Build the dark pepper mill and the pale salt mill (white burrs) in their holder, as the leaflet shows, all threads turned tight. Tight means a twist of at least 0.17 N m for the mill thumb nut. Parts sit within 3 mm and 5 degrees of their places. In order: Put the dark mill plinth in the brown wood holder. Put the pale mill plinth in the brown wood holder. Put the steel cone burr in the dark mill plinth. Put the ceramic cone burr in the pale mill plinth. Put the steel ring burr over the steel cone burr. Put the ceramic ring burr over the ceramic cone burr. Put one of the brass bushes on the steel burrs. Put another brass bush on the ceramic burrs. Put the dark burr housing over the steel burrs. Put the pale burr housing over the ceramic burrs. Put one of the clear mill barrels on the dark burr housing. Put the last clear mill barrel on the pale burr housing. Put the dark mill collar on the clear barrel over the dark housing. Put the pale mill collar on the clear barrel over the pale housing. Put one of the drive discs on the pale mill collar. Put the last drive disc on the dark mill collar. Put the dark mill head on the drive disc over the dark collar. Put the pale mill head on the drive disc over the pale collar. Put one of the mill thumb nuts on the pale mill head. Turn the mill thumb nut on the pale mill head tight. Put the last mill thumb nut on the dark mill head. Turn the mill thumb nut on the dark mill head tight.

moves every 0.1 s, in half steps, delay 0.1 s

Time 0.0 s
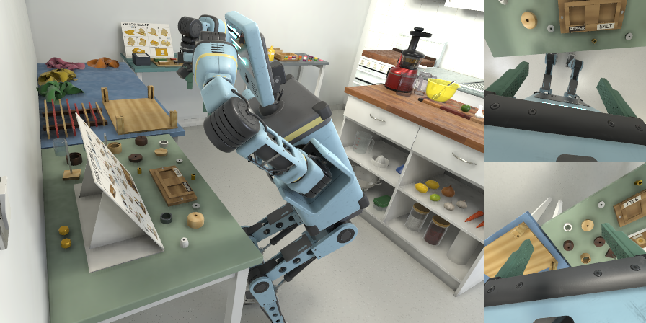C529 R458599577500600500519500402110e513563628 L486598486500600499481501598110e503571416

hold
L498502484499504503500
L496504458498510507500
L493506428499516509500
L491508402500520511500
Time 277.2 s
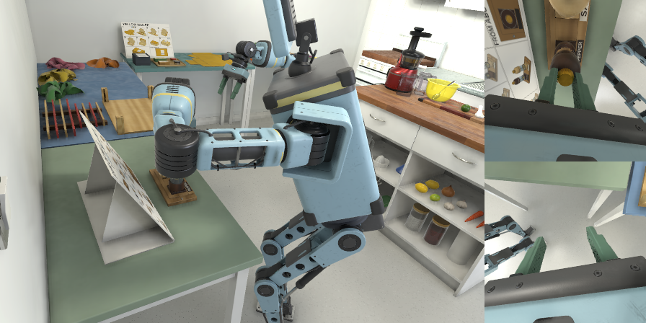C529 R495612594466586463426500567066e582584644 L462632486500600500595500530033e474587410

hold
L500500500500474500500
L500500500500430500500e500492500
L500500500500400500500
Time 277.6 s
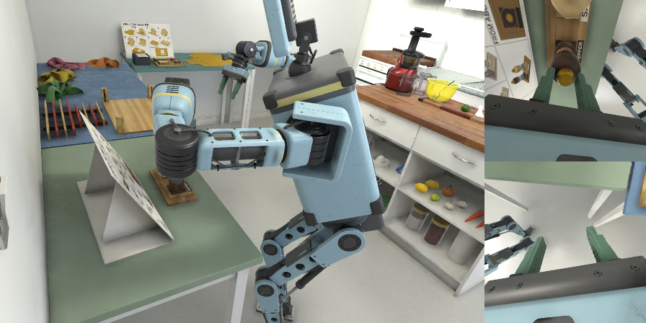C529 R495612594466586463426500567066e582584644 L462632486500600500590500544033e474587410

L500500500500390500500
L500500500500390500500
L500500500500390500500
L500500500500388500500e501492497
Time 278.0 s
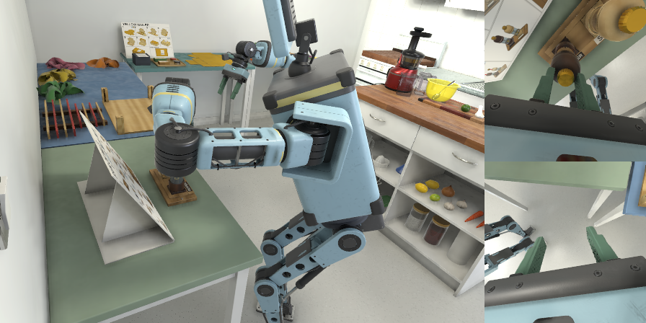C529 R495612594466586463426500567066e582584644 L462632486500600500531500595033e474587410

L500500500500388500500
L500500500500388500500
L500502500502390499500
L500500500502388499500e501494497
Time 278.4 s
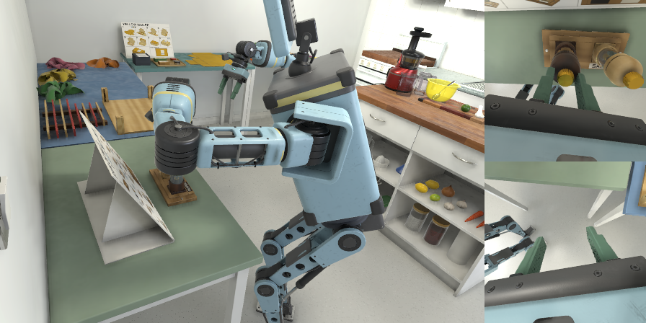C529 R495612594466587463426500567066e582583644 L463632486500600500451500587033e474586410

L500500500500388500500
L500498500500388500500
L500498500500390500500
L500500500500390500500
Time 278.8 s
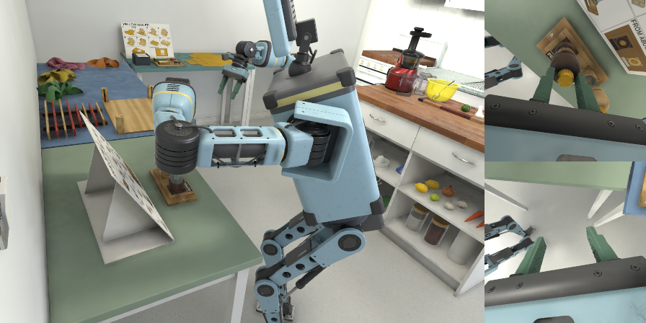C529 R495612594466586463426500567066e582583644 L463632486500600500403500523033e474585410

L500500500500390500500e500492500
L500500500500388500500
L500500500499388498500
L500500500499390498500
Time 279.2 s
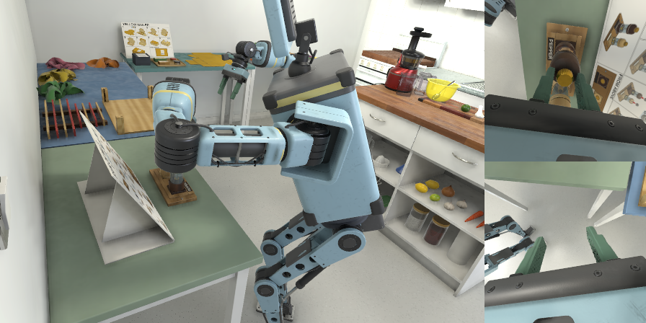C529 R495612594466586463426500567066e582584644 L463632486500600500417500444033e474584410

L500500500500388500500e501492497
L500500500500388500500
L500500500500388500500
L500500500500390500500
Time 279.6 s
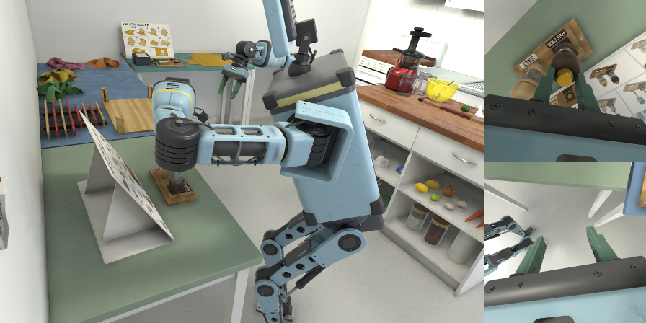C529 R495612594466586463426500567066e582584644 L463632486500600500484500401033e474583410

L500500500500388500500
L500500500500414500466e501494497
L500500500500456500500
hold
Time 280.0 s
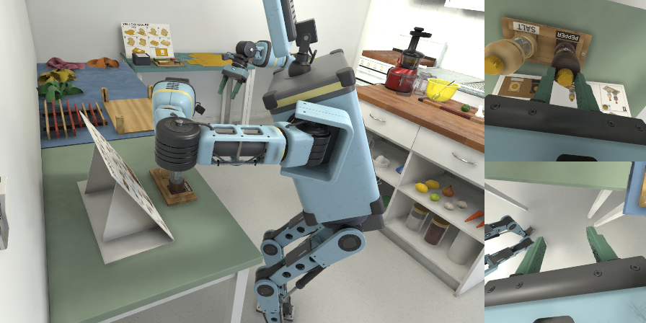C529 R495612594466586463426500567066e582584644 L463632486500600500551500414024e475582409

hold
L500500500500524500500
L500500500500566500500
L500500500500596500500
